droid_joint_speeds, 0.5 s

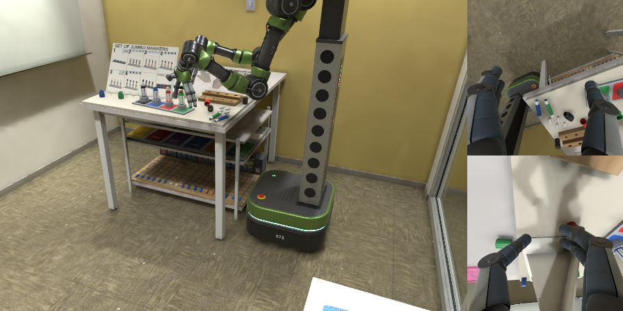R joints -23 29 79 -38 -95 -83, 665 -34 848, 27 15 -95, -26 96 8, 44, tips 0 -31 145, 12 30 147, -12 30 147. L joints 43 13 114 41 -108 126, 450 470 907, 0 0 -100, 86 -51 1, 126, tips 0 75 146, 12 -74 147, -12 -74 147. Torso joints 571. Base. Camera -328 1892 1437, 31 -84 -45, -93 -36 2

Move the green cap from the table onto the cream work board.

[0.22, 0.14, -0.36, 0.01, 0.94, -1.21, 0.65, 0.000, 0.000, 0.000, 0.000, 0.000, 0.000, 0.000, 0.000, 0.000, 0.00, 0.00, 0.00, 0.00, 0.00, 0.00, 0.00, 0.000, 0.000, 0.000, 0.000, 0.000, 0.000, 0.000, 0.000, 0.000, 0.000, 0.000, 0.000, 0.000]
